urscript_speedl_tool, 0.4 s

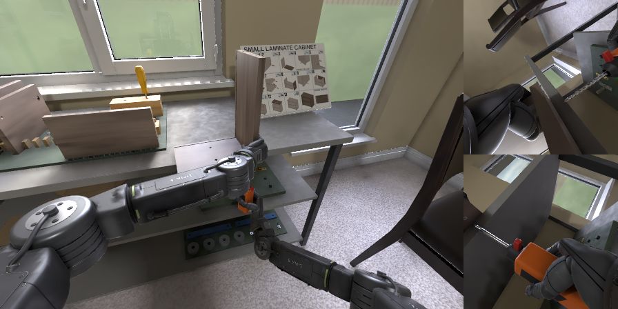R 36 514 519, -79 -35 51, 57 -8 82, 26, tips 12 11 105, 17 55 106, 4 43 100, -11 41 96, -24 48 90. L 52 320 512, -26 20 94, -96 0 -27, 9, tips 9 -26 104, 17 -47 105, 8 -48 105, -10 -48 102, -24 -48 93. Base. Head -16 34. Camera 1086, 0 56 83, 100 0 0

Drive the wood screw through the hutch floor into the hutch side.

speedl(in_tool([0.000, 0.000, 0.000, 0.00, 0.00, 0.00]), a=5) # right
rq_move(220) # right
set_thumb([0.000, 0.000, 0.000]) # right
set_index([0.000, 0.000, 0.000]) # right
set_middle([0.000, 0.000, 0.000]) # right
set_ring([0.000, 0.000, 0.000]) # right
set_little([0.000, 0.000, 0.000]) # right
speedl(in_tool([-0.018, 0.000, 0.066, 0.05, 0.00, 0.02]), a=5) # left
rq_move(255) # left
set_thumb([0.000, 0.000, 0.000]) # left
set_index([0.000, 0.000, 0.000]) # left
set_middle([0.000, 0.000, 0.000]) # left
set_ring([0.000, 0.000, 0.000]) # left
set_little([0.000, 0.000, 0.000]) # left
set_base([0.000, 0.000, 0.000])
set_head([0.00, 0.00])
